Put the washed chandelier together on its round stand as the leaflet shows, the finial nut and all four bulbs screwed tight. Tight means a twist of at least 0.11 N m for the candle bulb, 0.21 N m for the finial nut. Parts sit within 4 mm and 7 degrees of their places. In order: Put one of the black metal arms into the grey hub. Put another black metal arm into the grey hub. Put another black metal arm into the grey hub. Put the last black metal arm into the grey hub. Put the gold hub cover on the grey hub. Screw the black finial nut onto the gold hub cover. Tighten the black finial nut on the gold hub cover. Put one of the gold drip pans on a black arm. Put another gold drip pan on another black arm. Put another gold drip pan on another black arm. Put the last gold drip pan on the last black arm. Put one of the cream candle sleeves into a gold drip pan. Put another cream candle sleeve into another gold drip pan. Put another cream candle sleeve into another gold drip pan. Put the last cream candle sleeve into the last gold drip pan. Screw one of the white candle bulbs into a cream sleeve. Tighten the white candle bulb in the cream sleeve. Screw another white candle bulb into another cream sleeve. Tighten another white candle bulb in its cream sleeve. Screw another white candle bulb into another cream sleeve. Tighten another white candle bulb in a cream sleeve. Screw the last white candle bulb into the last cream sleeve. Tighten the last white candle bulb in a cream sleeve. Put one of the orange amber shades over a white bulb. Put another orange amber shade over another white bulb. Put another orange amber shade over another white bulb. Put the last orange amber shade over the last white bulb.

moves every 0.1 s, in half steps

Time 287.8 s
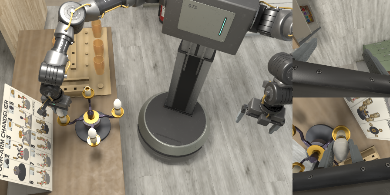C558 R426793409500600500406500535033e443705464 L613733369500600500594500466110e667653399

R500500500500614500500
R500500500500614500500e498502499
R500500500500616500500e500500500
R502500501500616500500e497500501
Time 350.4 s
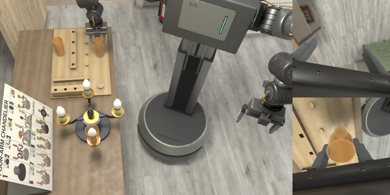C558 R456810530500600500599500514056e451708582 L613733369500600500594500466110e667652398

hold
hold
R504492471e478506475
R507484440500498500500e453506439
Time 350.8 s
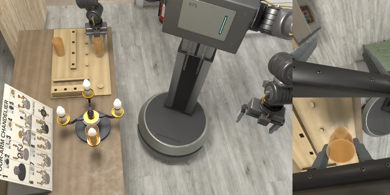C558 R456810529500600500599500514056e450708581 L613732369500600500594500466110e667652398

R510476410500496500500e431502405
R512472396501494498500e427502384
R515468388500494500500
R518462392500494500500
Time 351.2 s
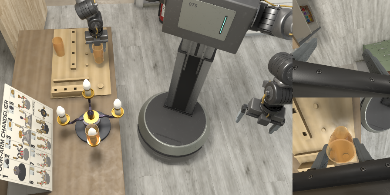C558 R458804508500600500598500517056e435709558 L613733368500600500594500466110e667652398

R521458395500494500500
R523454394500494500500
R524452399500494500500
R524446399500494500500
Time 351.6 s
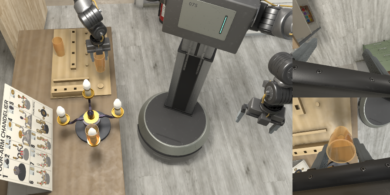C558 R462795487500600500598500522056e427706531 L613733369500600500594500466110e667652398

R526444402500494500500e495452379
R528442403500494500500e504430379
R527438405500494500500e515424388
R530436408500494500500e523424401
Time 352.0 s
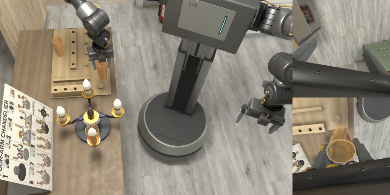C558 R468783466500600500597500526056e428694506 L613733368500600500594500466110e667652398

R531434411500494500500e526430413
R533430412498494499500e533432423
R534428414498494499500e541426429
R534426419500494500500e547422434
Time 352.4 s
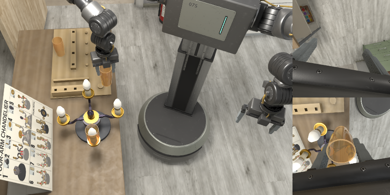C558 R474769448500600500595500530056e435679489 L613733368500600500594500466110e667652398

R537422422500494500500e548428443
R538422425500494500500e546440451
R538418425e543452453
R536424429500496500500
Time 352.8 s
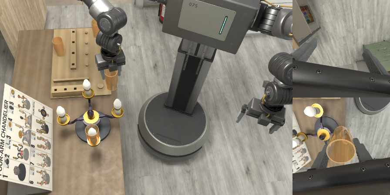C558 R482752432500600500594500533056e445666478 L614733368500600500594500466110e667652398

R533458436500496500500
R528500447500496500500
R517544468
R506568487
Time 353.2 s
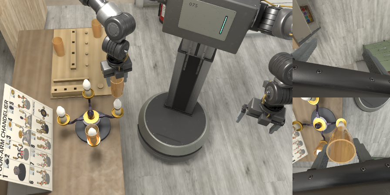C558 R488750421500600500593500536056e452665468 L614733368500600500594500466110e667652398

R498580499
R497580503e490546482
R498580504e493546481
R502578501e496548480
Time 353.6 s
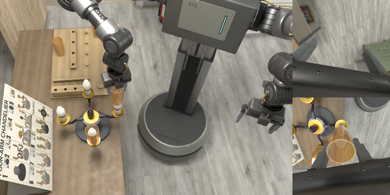C558 R488767421500600500593500535056e450675463 L613732369500600500594500466110e667652398

R503580499e496552480
R500578500e497552483
R500572500e495548487
R499558502e499540488
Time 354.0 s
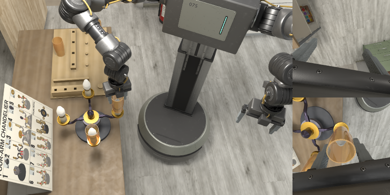C558 R488783421500600500594500535056e450686459 L613733368500600500594500466110e667652398

R499534502e498522495
hold
hold
hold
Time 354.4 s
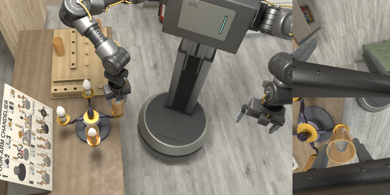C558 R488788421500600500593500536056e449689459 L613733369500600500594500466110e667652398

hold
hold
R500502500
R501506498
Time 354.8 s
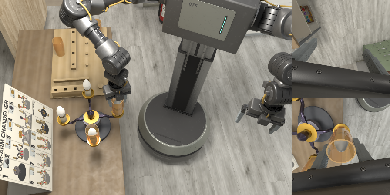C558 R488788421500600500594500535056e449689459 L613733369500600500594500466110e667652398

R501508498
R500510500
R501510503
R501510503
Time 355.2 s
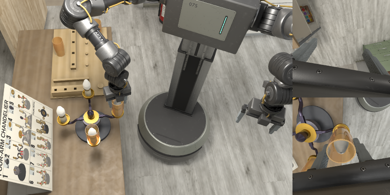C558 R488790421500600500594500535056e450690458 L613733368500600500594500466110e667652398

R499510502
R500508500
R500506500
hold
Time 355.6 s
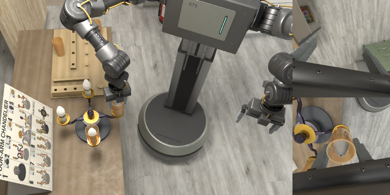C558 R488791421500600500594500535056e450692458 L613733368500600500594500466110e667652398

hold
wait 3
R500500500500500500516
hold
hold
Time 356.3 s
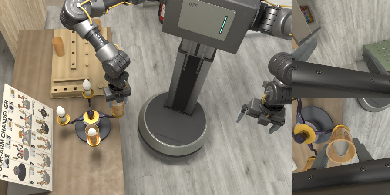C558 R488791421500600500593500535063e450692458 L613733369500600500594500466110e667652398

hold
hold
hold
R500486500
R500458500
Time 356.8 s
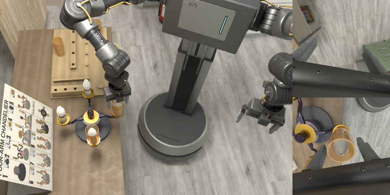C558 R488790421500600500593500535072e450691458 L613733368500600500594500466110e667652398

R497430507500500500503
R495414522e489438534
R488430547
R476472577500500500500
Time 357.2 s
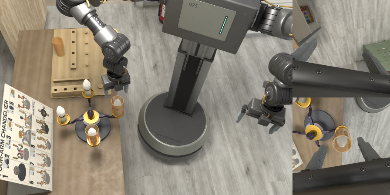C558 R486775427500600500593500535075e447681464 L614733368500600500594500466110e667652398

R467512597
R465532603
R464536600
R462534599e455528585
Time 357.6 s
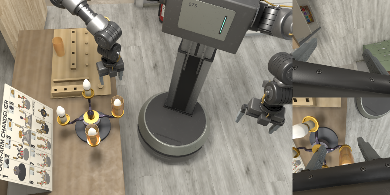C558 R479781448500600499593500535075e437685480 L613733369500600500594500466110e667652398

R458532597e461528592
R455530596
R448530595
R443528593
